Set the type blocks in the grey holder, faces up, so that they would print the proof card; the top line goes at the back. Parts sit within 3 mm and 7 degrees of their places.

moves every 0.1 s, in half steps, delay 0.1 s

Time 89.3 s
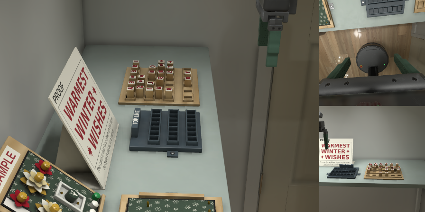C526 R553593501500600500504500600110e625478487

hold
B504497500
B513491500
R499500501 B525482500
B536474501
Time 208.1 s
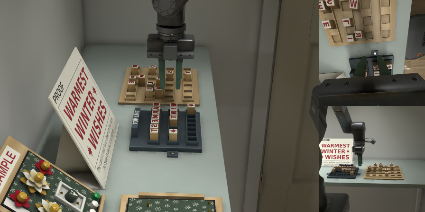C526 R502633555501600500600499495027e551500529

R423502576
R427506572
R433510566
R451516550
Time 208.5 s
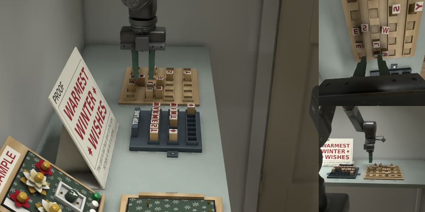C526 R486634570501600500600499496027e542510537

R468518530
R485510514
R497502503
R501498499
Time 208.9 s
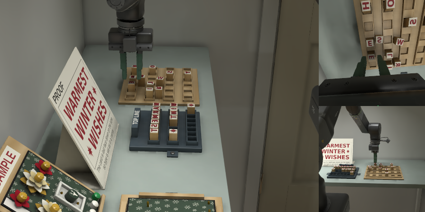C526 R482637575501600500600499495027e539514540

hold
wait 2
R501514499
R501528499
R501528499
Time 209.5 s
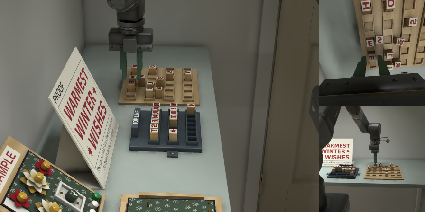C526 R482639575500600500600500495027e538516540

R501518499500498500483
R501508499
R501502499
R501500499
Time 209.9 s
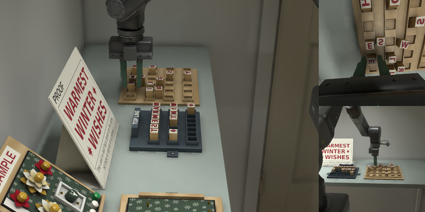C526 R482643575501600500600499496027e536518541

hold
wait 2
R501498499501500501493
hold
hold
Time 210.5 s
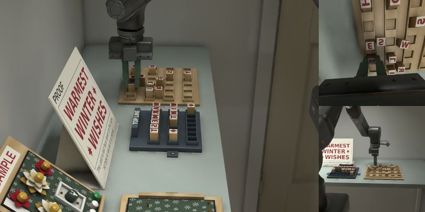C526 R482643575500600500600500496017e536517540

R501486499
R501472499
R501456499
R504450496
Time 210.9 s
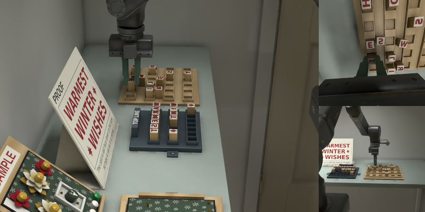C526 R482639575500600501600500496017e539515540

R509458486
R515474469
R527484444
R536488422
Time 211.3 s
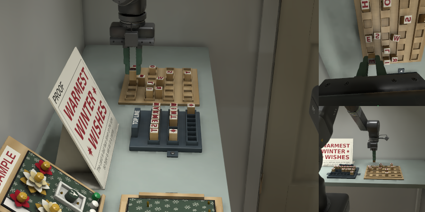C526 R484632570500600501600500496017e543508535

R542488408
R545492402
R548496399
R548498399
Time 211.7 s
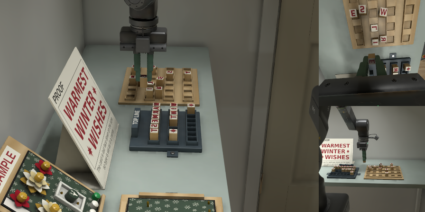C526 R492630551500600501600500496017e549501524

R548498399497500500500
R547500401
R544506406
R540508415
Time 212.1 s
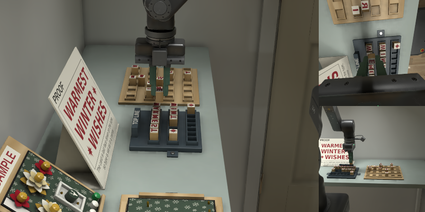C526 R502630530500600500600500496017e554496513

R530512436
R521512458
R512510481
hold
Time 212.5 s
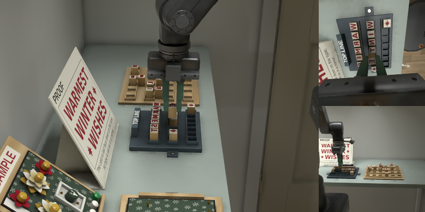C526 R508633517500600500600500496017e555496507

hold
hold
hold
R501510501
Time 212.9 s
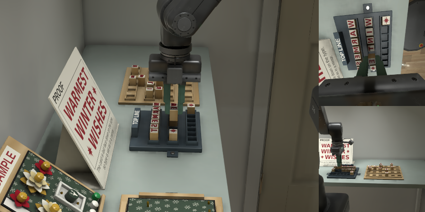C526 R508633517500600500600500496017e555496507

R501520501
R500524500
R501522499
R503520500
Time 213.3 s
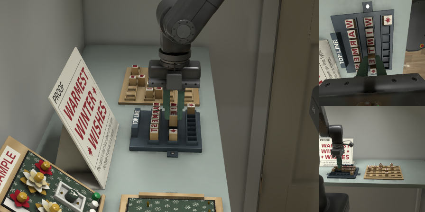C526 R507638517500600500600500496017e552499506

R503518500
R501516501
R501512501
R503506500
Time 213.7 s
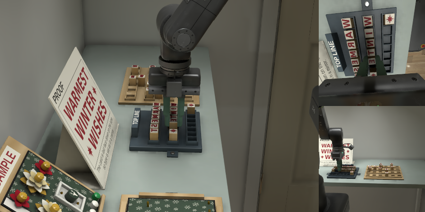C526 R508642517500600500600500496017e549501506

hold
hold
hold
R501498501500502500510
hold
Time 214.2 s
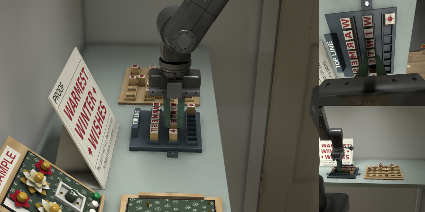C526 R508642517500600500600500496017e549501506

R501498501500500500500
hold
hold
R501498499
hold
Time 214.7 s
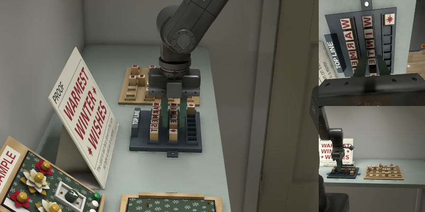C526 R508642517500600500600500496027e549501506

hold
hold
R501480501
R500462503500498500500
R498460516500486500500
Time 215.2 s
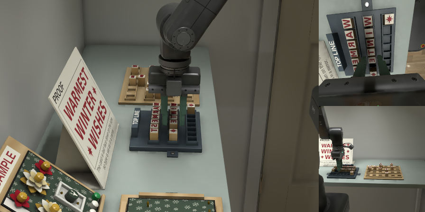C526 R508638517500600500600500496027e552498507

R494472531500472500500
R486482555500448500500
R478486576500426500500
R473490591500414500500
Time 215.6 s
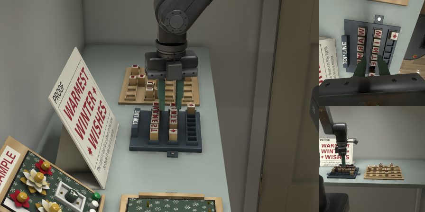C526 R504633528500600500595500532027e553497513

R472494598501406501500
R472498601501402501500
R472502601501402501500
R475506596501408499500
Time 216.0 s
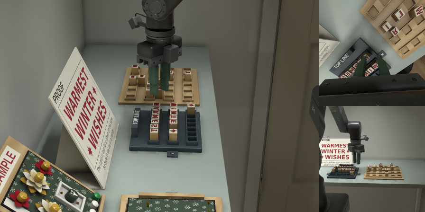C526 R498633549500600499552501585027e549501526

R476510586503418500500
R483516563501436501500
R489518541501458501500
R497510520500480500500
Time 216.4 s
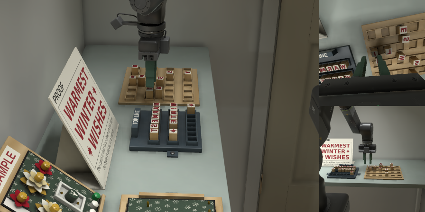C526 R494636564500600500507500600027e545506534

R500502506500494500500
hold
hold
hold
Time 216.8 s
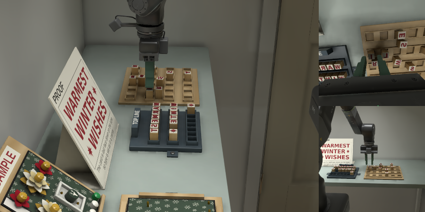C526 R494637565500600500504500600027e545507535

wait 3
R500514497
R500528497
R501528499
R503518500500500500483
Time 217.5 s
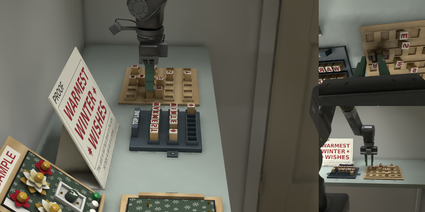C526 R493641564500600500504500600027e542509535

R503510500
R501504499
hold
hold
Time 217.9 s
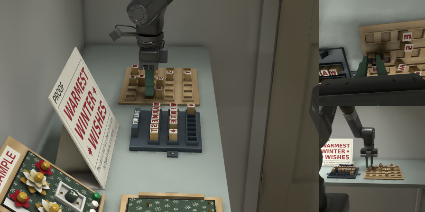C526 R494643564500600500504500600017e541510535

hold
R501498499501500501493
hold
hold
hold
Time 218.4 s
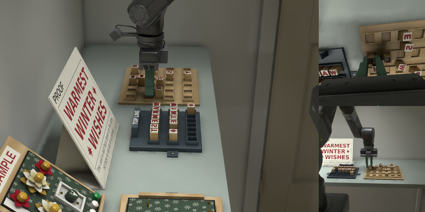C526 R494643564499600500504500600017e541510535

R501486499
R501472499
R501456499
R503450497
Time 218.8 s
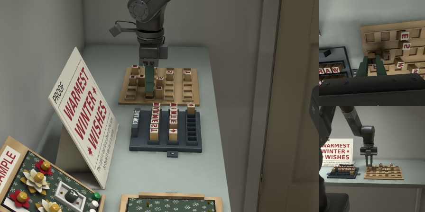C526 R494638564499600500504500600017e544507534

R512458486
R523472470
R540480443
R554486421
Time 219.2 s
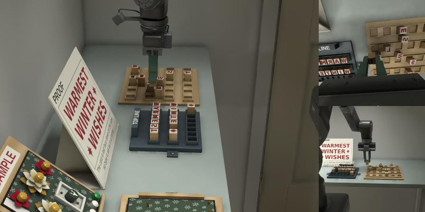C526 R498631558499600500504500600017e550501530

R565492406
R568496400499500499500
R566502404
R560506413
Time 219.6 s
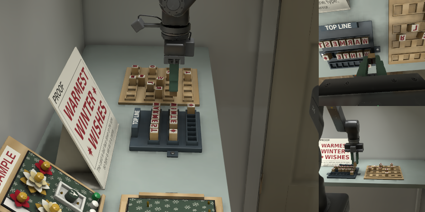C526 R512630538500600500504500600017e558494518

R547512433
R531516457
R515512481
R506504494
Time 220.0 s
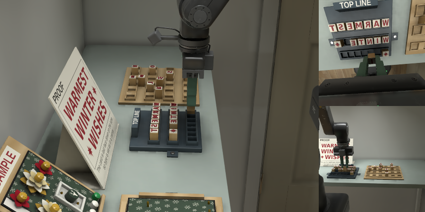C526 R518633527500600500504500600017e559493513

hold
hold
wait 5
R501510501
R501522501
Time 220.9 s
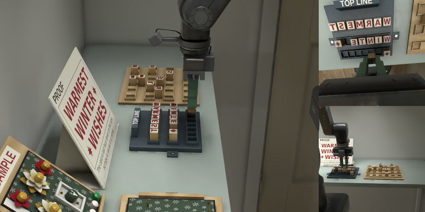C526 R519634527500600500504500600017e558493513

R501526501
R501522499
R503520500
R503518500
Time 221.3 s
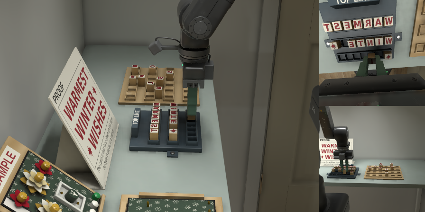C526 R519639528500600500504500600017e554496513

R503514500
R501512499
hold
hold
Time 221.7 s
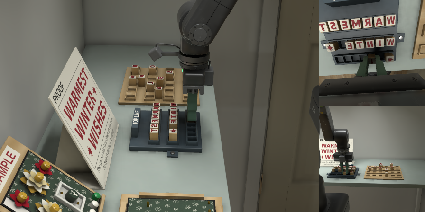C526 R519642527500600500504500600017e552498512

hold
R503500500500500500510
R503498500
hold
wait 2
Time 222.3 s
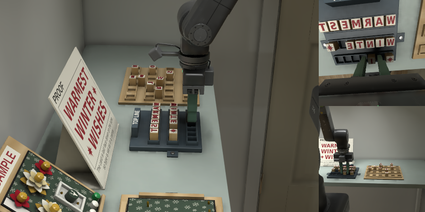C526 R519642527500600500504500600027e552498512

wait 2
R501478501
R500462503500498500500
R497462511501486501500
R489472524500472500500
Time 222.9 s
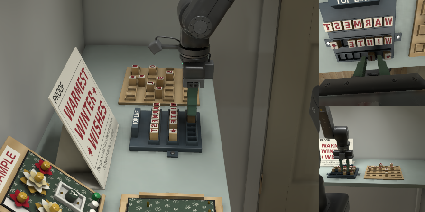C526 R518636528500600500500500600027e556494513

R479480545500448500500
R469486563500428500500
R464492575500414500500
R462494580500406500500
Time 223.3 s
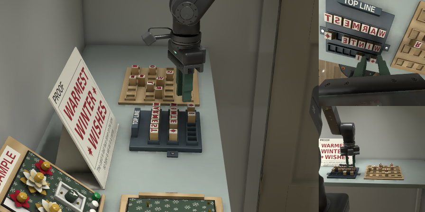C526 R512633541500600500454500589027e556495521

R461498581501404501500
R461502581501404501500
R464508578501408501500
R467510570501418501500
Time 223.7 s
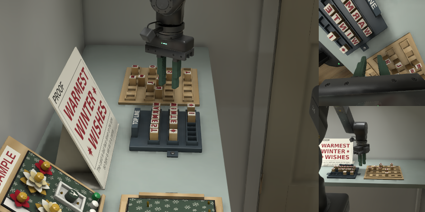C526 R504634558500600499408500538027e551500531

R476514553503438500500
R485518534503458500500
R493512515500480500500
R498504504500494500500
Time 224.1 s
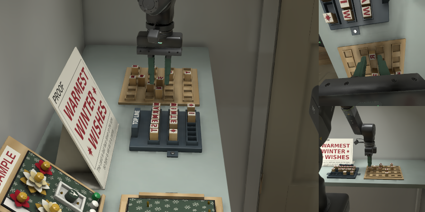C526 R500637566500600500400500506027e547505536

hold
R503498497
hold
hold
hold
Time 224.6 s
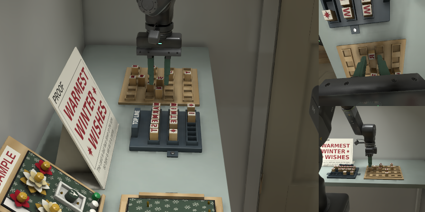C526 R500637566500600500400500506027e547505536

R503498497
hold
R501498499
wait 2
R501514499
R501528499
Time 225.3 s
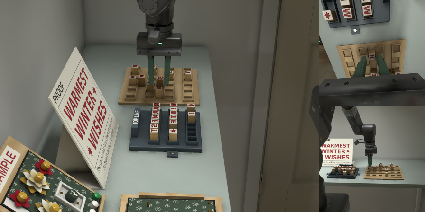C526 R500638566500600500400500506027e546505536

R501528499
R501518499500500500483
R501508499
hold
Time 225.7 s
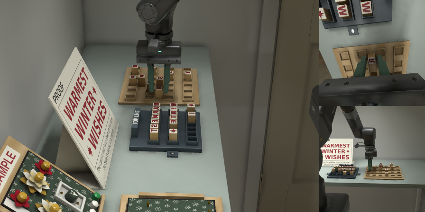C526 R500643566500600500400500506027e544508536

R503500500
hold
hold
R501500499500500500493
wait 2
R501486499
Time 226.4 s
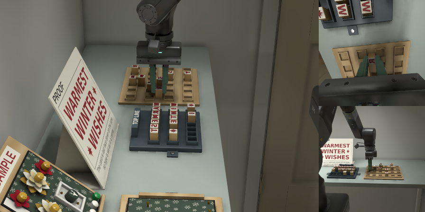C526 R500643566500600500400500506017e544508536

R501472499
R501456499
R503450497500502500500
R503460492500514500500
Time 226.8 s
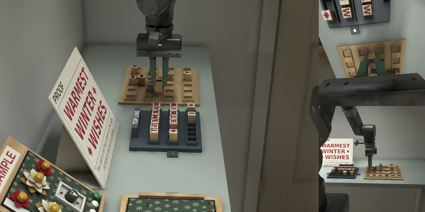C526 R500635566500600500400500506017e548504535

R503476480500530500500
R505486465500554500500
R507488452500576500500
R510490444500590500500
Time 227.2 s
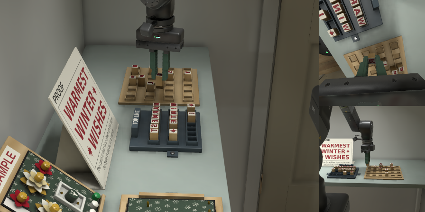C526 R500631559500600500409500542017e551500531

R512492439500596500500
R512494437500600500500
R510496438500602500500
R509496439499602501500
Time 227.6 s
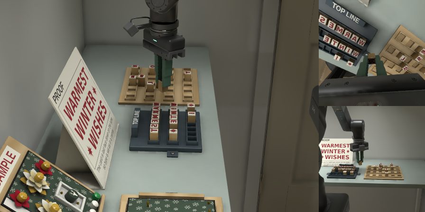C526 R502630546500600501460500592017e553497523

R512496439499602501500
R510498438500602500500
R510500438499600499500
R510500438499600501500
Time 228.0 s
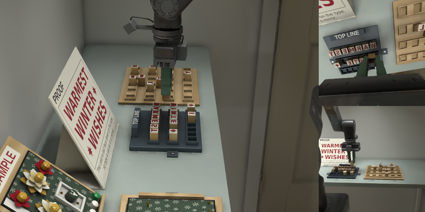C526 R504630533500600500533500594017e555496516

R512500439499602501500
R512502439500602500500
R509504439500600500500
R509506442499596501500
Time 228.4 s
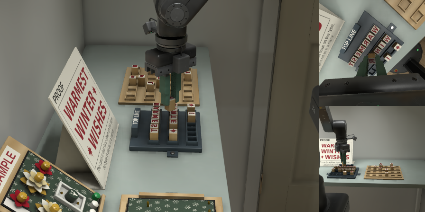C526 R506631520500600501588500547017e556495509

R510506449499588501500
R508508462499566499500
R506510475499542499500
R503508489499522501500
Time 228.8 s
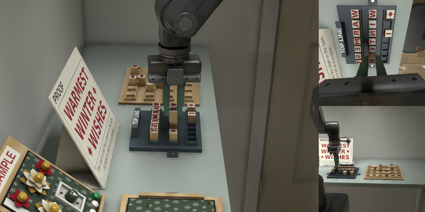C526 R507633512501600500600499499017e556496504

hold
hold
hold
hold
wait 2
